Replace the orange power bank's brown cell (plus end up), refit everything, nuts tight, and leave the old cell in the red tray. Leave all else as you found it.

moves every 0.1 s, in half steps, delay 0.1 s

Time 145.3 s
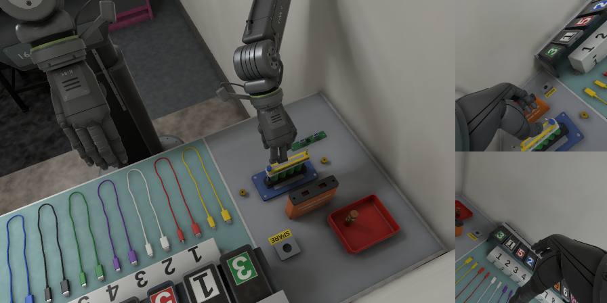C558 R450597323500600500539500408081t513490603i518589604m503590605r489590602l476588586e367532336 L514650346501600500460500592024t513479604i520442606m505442605r492467555l482467550e517595440

L506566600
L507586606
L507598602
L504610583
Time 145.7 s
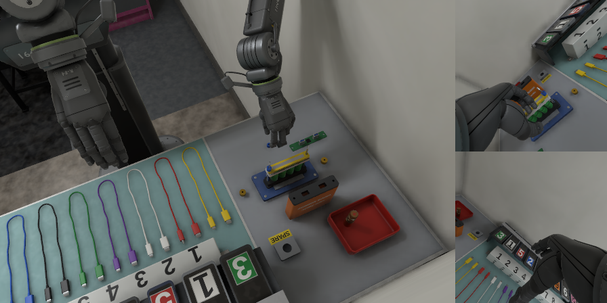C558 R450597323500600500539500408081t513490603i518589604m503590605r489590602l476588586e367532336 L516661362501600500460500592024t513479604i520442606m505442605r492467555l482467550e515590452

L503614563
L499602543
L498576528
L497544517
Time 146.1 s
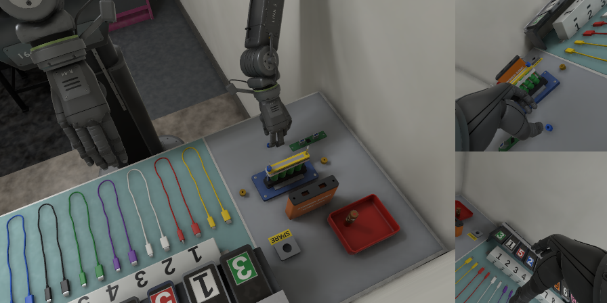C558 R450597323500600500539500408081t513490603i518589604m503590605r489590602l476588586e367532336 L517679372501600500460500592024t513479604i520442606m505442605r492467555l482467550e514590454

hold
L497504504500500500500
hold
hold
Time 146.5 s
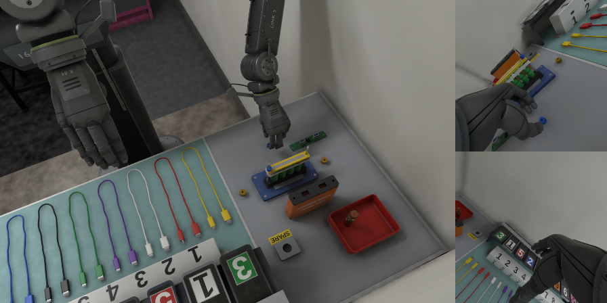C558 R450597323500600500539500408081t513490603i518589604m503590605r489590602l476588586e367532336 L517683373500600500460500592024t513479604i520442606m505442605r492467555l482467550e514592453

hold
hold
L496512502
L495526503t500498500i500504499m500502500
L495532503t500496500i500507499m500505500
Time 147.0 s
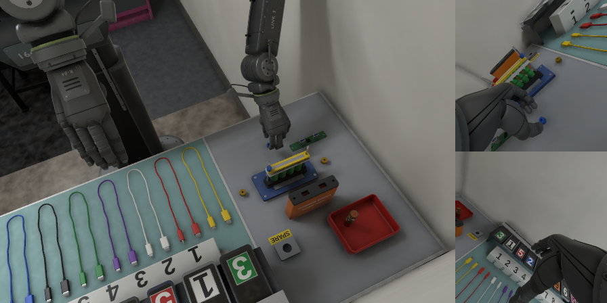C558 R450597323500600500539500408081t513490603i518589604m503590605r489590602l476588586e367532336 L517684373500600500460500592024t513479604i520442606m505442605r492467555l482467550e515592453

L496528502i500506500
L498518501t499496500i500504500m500505500
Lt499496500i500504500m500505500
Li500505500m500505500
